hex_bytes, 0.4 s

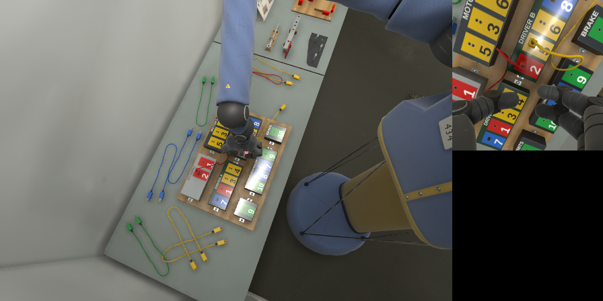R 9 1033 335, 0 100 0, 100 0 -2, 24, tips 0 -24 159, 15 23 160, -15 22 160. Base. Camera 2005, -5 95 32, 100 5 0

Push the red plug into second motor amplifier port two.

7BA80F9D47F580059CD74800800800800800800800800800800800800
